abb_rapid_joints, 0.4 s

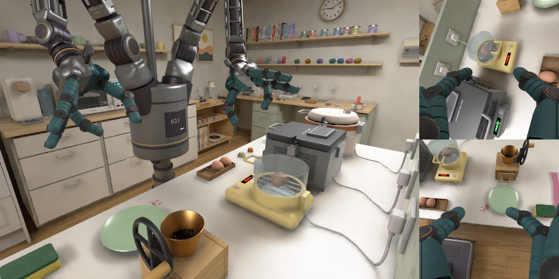R joints 64 5 8 141 92 30 -62, 478 -494 270, 70 11 -71, 11 -99 -5, 98, tips 0 -74 232, 37 158 212, 0 53 234, -37 158 212. L joints -23 35 -16 133 -31 -32 46, 682 -64 265, 60 -51 -62, -79 -28 -54, 99, tips 0 74 232, 37 -164 206, 0 -53 234, -37 -164 206. Torso joints 217. Camera 1118 -777 436, -63 70 -33, 74 67 -1
T_ROB_R: MoveAbsJ [64.5,4.9,8.1,140.8,91.6,29.8,-62.1], vmax, fine, tool0;
T_ROB_R: g_MoveTo 98.3;
T_ROB_R: Set_thumb [0.0,-73.6,232.1];
T_ROB_R: Set_index [36.8,158.5,211.7];
T_ROB_R: Set_middle [0.0,52.9,234.4];
T_ROB_R: Set_ring [-36.8,158.5,211.7];
T_ROB_L: MoveAbsJ [-23.2,34.8,-15.9,132.9,-31.0,-32.3,45.7], vmax, fine, tool0;
T_ROB_L: g_MoveTo 98.9;
T_ROB_L: Set_thumb [0.0,73.9,232.0];
T_ROB_L: Set_index [36.8,-163.8,206.5];
T_ROB_L: Set_middle [0.0,-53.3,234.5];
T_ROB_L: Set_ring [-36.8,-163.8,206.5];
Set_torso [217.5];

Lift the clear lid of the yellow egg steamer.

T_ROB_R: MoveAbsJ [56.4,6.5,13.7,138.0,100.2,15.2,-60.2], vmax, fine, tool0;
T_ROB_R: g_MoveTo 77.6;
T_ROB_R: Set_thumb [0.0,-55.8,232.1];
T_ROB_R: Set_index [36.9,163.7,207.3];
T_ROB_R: Set_middle [0.0,48.9,234.4];
T_ROB_R: Set_ring [-36.9,163.7,207.3];
T_ROB_L: MoveAbsJ [-34.3,39.8,-21.0,131.4,-19.0,-31.9,35.8], vmax, fine, tool0;
T_ROB_L: g_MoveTo 63.8;
T_ROB_L: Set_thumb [0.0,56.0,232.0];
T_ROB_L: Set_index [36.9,-164.1,206.2];
T_ROB_L: Set_middle [0.0,-33.9,234.5];
T_ROB_L: Set_ring [-36.9,-164.1,206.2];
